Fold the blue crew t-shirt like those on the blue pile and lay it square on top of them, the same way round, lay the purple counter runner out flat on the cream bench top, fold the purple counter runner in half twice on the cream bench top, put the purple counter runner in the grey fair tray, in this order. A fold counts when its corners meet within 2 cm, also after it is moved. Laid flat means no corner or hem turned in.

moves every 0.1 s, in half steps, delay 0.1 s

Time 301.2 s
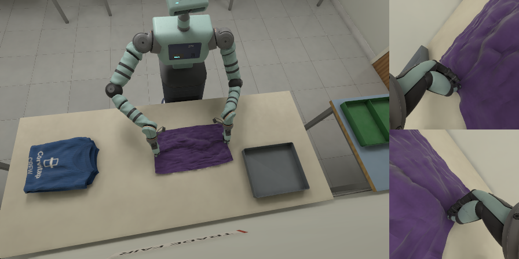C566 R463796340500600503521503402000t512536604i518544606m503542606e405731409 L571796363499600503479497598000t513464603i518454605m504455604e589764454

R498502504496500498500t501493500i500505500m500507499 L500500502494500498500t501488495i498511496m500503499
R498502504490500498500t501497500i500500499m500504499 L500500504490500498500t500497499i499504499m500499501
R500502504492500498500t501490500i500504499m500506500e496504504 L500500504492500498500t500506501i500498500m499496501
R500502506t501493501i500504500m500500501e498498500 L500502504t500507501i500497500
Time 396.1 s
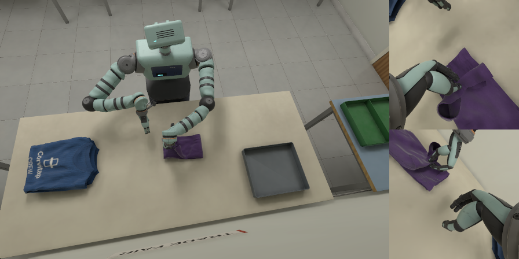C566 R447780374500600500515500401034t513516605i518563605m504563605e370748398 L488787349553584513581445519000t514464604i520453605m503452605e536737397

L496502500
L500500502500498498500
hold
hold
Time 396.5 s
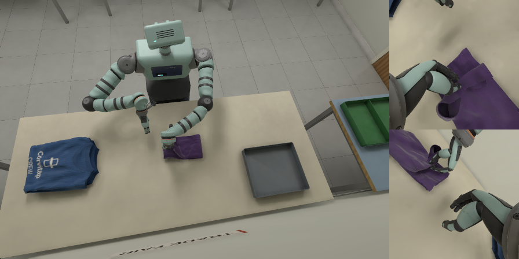C566 R447780374500600500515500401034t513516605i518563605m504563605e370748398 L487788348554583515580444521000t514464604i520453605m503452605e534737396

L500498502498500502500
L498500502498500504500
L498502502498500506500
L498502502
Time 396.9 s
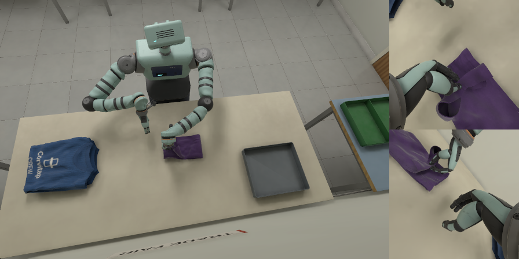C566 R447780374500600500515500401034t513516605i518563605m504563605e370748398 L486789348553584514581445522000t514464604i520453605m503452605e534738397

L498502502500500504500
L496502502500500506500
L496502504498500506500
L500500504498500504500
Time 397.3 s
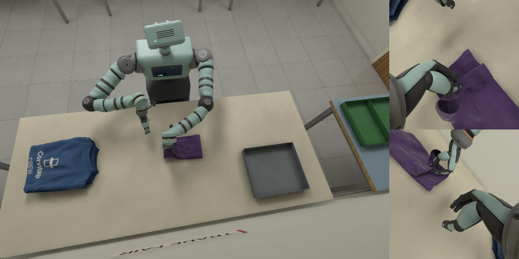C566 R447780374500600500515500401034t513516605i518563605m504563605e370748398 L485790348550586514583449522000t514464604i520453605m503452605e534739397

L502498502
hold
hold
L502496504498502506500
L502496504496502510500t501487495i497510496m501504499
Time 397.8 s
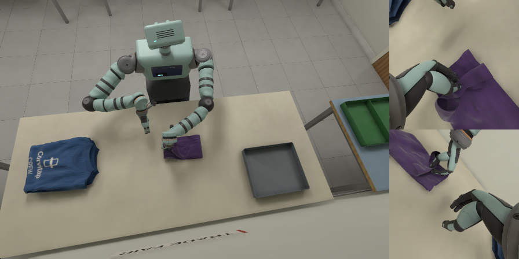C566 R447780374500600500515500401034t513516605i518563605m504563605e370748398 L485790348549586513584450522000t514464604i520453605m503452605e535740397

L504496502496500512500t499499499i498502499m501500500
L502496504498502512500t499506501i498498500m500498501
L502496504498502512500t499511501i499494500m500494500
L502496502498500512500t500507501i499497500m500497500
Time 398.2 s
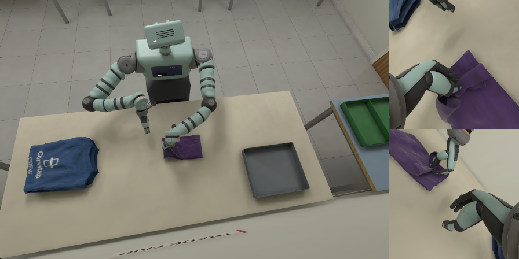C566 R448780374500600500515500401034t513516605i518563605m504563605e370748398 L485790348541590510588457522003t513467604i518452605m504451605e540741397

L500496502498502510500t500506500i500495500m500496500
L496496502498502506500t500502500i500498500m500499500
L490498502498500506500t500502500i500497500m500498500
L486496502498500510500m500498500
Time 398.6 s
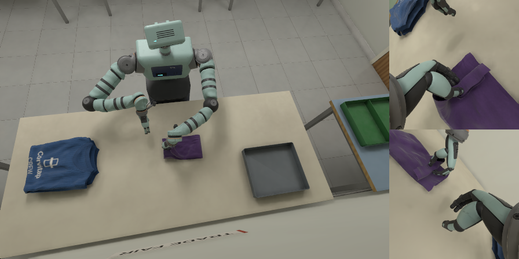C566 R448780374500600500515500401034t513516605i518563605m504563605e370748398 L484790348535593508591464522016t513475605i517447605m504447605e542743398

L486496500498502512500
L484496500498502512500t500502500i500498500m500498500
L484496500496502512500
L484496500496502512500t500502500m500498500
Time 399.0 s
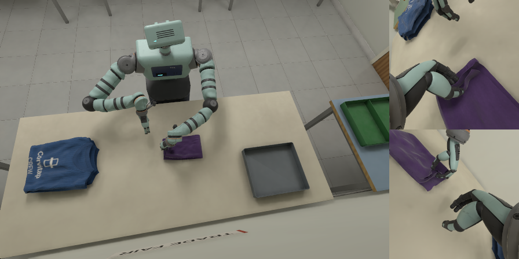C566 R447780374500600500515500401034t513516605i518563605m504563605e370748398 L480790347527596507594473521020t513477605i517444605m504445605e542746399

L482496500498502512500
L482496500498502514500t500502500i500499500
L484496500496502514500m500499500
L484496500496502512500i500498500m500499500
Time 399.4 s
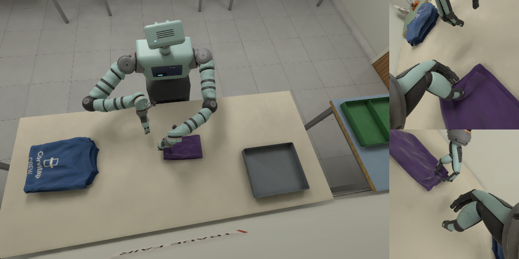C566 R447780374500600500515500401034t513516605i518563605m504563605e370748398 L475790346517598504596483520023t512478605i517443605m504443605e541748399

L482496500498502512500m500499500
L482494500498502512500t500502500i500498500m500498500
L478492500498504512500
L476490500498504512500t500502500i500499500m500498500
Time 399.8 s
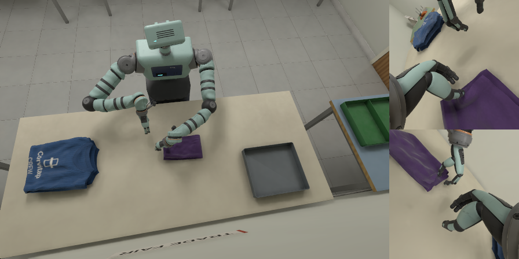C566 R447780374500600500515500401034t513516605i518563605m504563605e370748398 L471790346509600502598490519025t512479605i517441605m503442605e540750400

L476486500498504510500i500499500
L478486500498504508500t500501500i500499500m500499500
L482488500498502506500
L488490500498502504500
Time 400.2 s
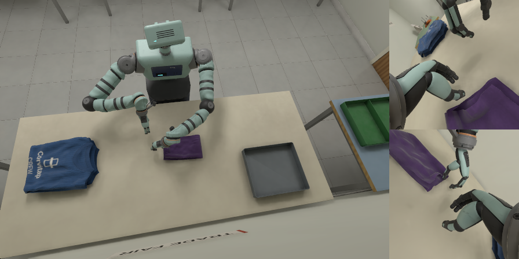C566 R447780374500600500515500401034t513516605i518563605m504563605e370748398 L465788345502600501599498516029t512481605i517440605m503440605e537750399

L494494502
hold
hold
L506486504500496500500
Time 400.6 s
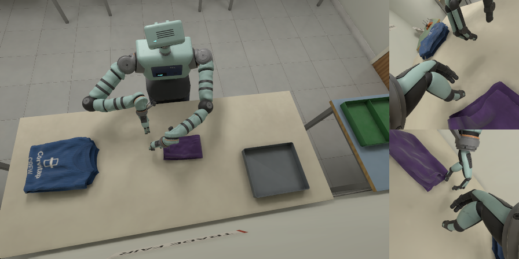C566 R447780374500600500515500401034t513516605i518563605m504563605e370748398 L463787345500600500599500515029t512481605i517440605m503440605e536750399

L510474504500490500500t501501500i500499500m500499500
L516464504500486502500
L522458506500482502500t500502500i500499500m500499500
L530456508500476500500i500499500m500499500
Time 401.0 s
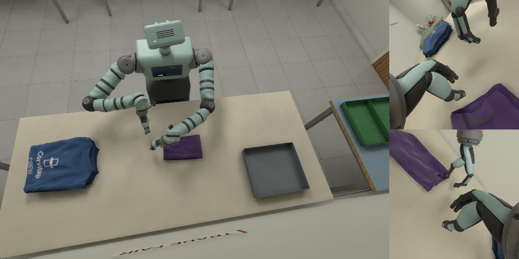C566 R447780374500600500515500401034t513516605i518563605m504563605e370748398 L466782345500600500597500523031t513482605i518439606m503439605e541748399

L538458508500472500500t500502500i500498500m500498500
L546468510500470500500m500499500
L550478512500470500500t500502500i500498500m500498500
L554484514500468500500m500499500
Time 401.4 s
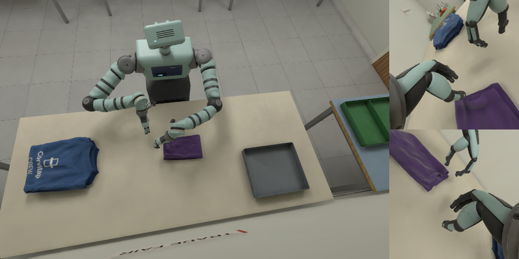C566 R447780374500600500515500401034t513516605i518563605m504563605e370748398 L473775346500600500591500541034t513484605i518437606m503437605e550745400

L556488514500468500500t500502500i500499500m500498500
L556488514502468500500i500499500
L556488514502468500500t500502500i500498500m500498500
L556490514500468500500
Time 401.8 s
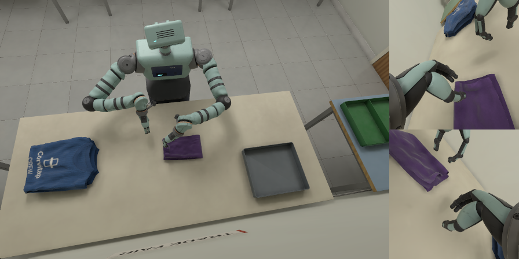C566 R448780374500600500515500401034t513516605i518563605m504563605e370748398 L486772349500600500576500565038t512486605i518436606m503435605e566742405

L556490514500468500500t500502500i500498500
L556490512500468500500m500499500
L554492512502468498500t500502500i500498500m500498500
L554496514502468498500i500499500
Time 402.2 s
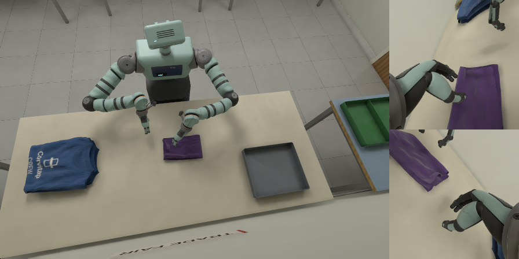C566 R448780374500600500515500401034t513516605i518563605m504563605e370748398 L497771352499600499560501580041t512487605i518434606m503434606e573741409

L554500514500468500500t500502500i500498500m500498500
L554506512500468500500i500499500
L554508512500468500500t500502500i500498500
L552508512500468500500m500499500
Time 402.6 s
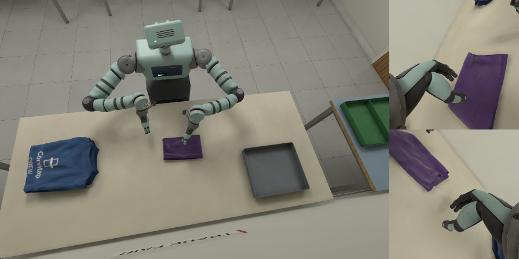C566 R448780374500600500515500401034t513516605i518563605m504563605e370748398 L511772354500600500536500593045t512489605i518432606m503432605e583738416

L552508512500468498500t501502500i500498500m500498500
L552508512500470498500
L554510512500470500500t500502500m500498500
L552510512502468500500i500499500
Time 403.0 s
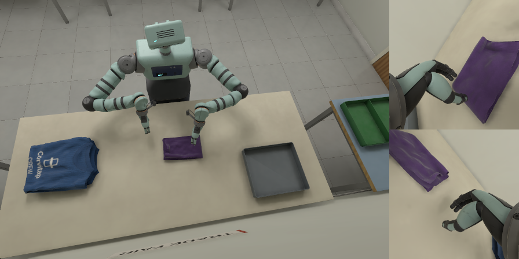C566 R448780374500600500515500401034t513516605i518563605m504563605e370748398 L522774357500600499513501599048t513491605i518430606m503430605e589737422

L548508510502470500500i500499500
L540506508500476498500t500501500i500499500
L532504508500480498500i500499500m500499500
R508496498 L524502508500484500500
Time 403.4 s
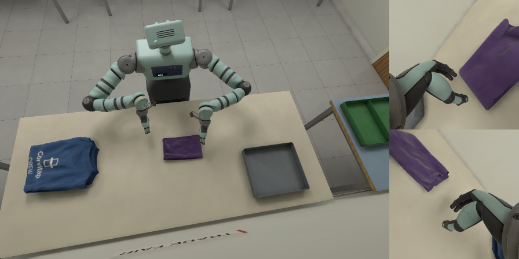C566 R448780374500600500515500401034t513516605i518563605m504563605e370748398 L531776358500600500494500600050t513492605i518429606m503429605e592736425

R518496494502500500500t500501500 L518502506500490500500
R528496488504500500500t500505500i500497500m500498500 L510500504500494500500
R538496482504500500500t500502500i500498500
R544494478504500502500t500504500i500497500
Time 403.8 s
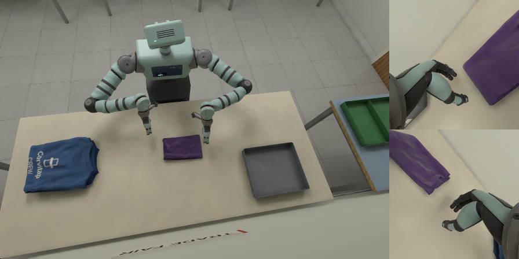C566 R451780372500600501515501401032t513517605i518562605m504562605e374748395 L536777359500600500485500599051t513493605i518429606m503428605e593736427

R546492476506500502500t500501500m500498500
R548494478506500500500t500504499i500498499
R550494478504500500500t499500500i500499500m500498500
R548496476506500500500t500499500
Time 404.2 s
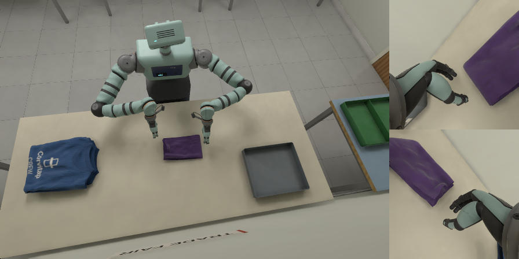C566 R463779366499600507515507401025t513521604i518558605m504560605e388748387 L536777359500600500485500599051t513493605i518429606m503428605e593735427

R546500474506500500500
R546504474506500500500
R546506474508500500500e552516490
R544508472508500500500t500501500i500499500m500499500
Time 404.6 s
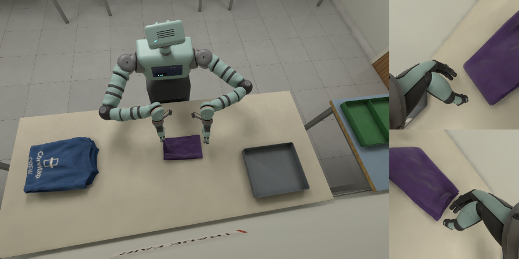C566 R474780360498599512515513402026t513520604i518559605m504559605e399749383 L536777359500600500485500599051t513493605i518429606m503428605e593735427

R544510472508500500500t499500500i500501500
R540512476508500500500t500504499i500498499m500498499
R534518480506500500500t500501500i500499500m500499500
R522524486504500500500
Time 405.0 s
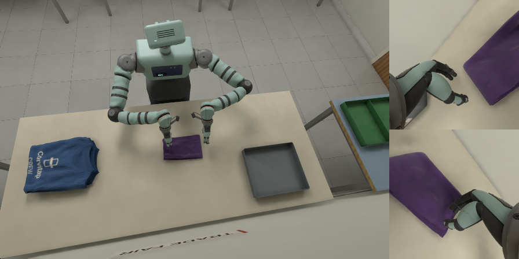C566 R483783354497598520515520403023t513522604i518558605m504557605e410751382 L536777359500600500485500599051t513493605i518429606m503428605e593735427

R510528492m500501500
R502526498
R496518500
R496508502
